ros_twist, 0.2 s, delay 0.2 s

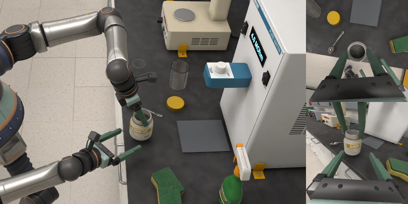R 478 278 70, 10 96 -26, 100 -10 0, 80. L 465 359 112, 19 32 -93, 86 -51 -1, 58. Camera 981 -354 1099, -39 57 -72, 77 63 9

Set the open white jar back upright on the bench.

right_twist: {linear: {x: -0.019, y: -0.063, z: 0.029}, angular: {x: -0.54, y: -0.01, z: -0.26}}
right_gripper: {position: 0.080}
left_twist: {linear: {x: -0.145, y: 0.158, z: 0.003}, angular: {x: -0.01, y: -0.01, z: -0.19}}
left_gripper: {position: 0.048}
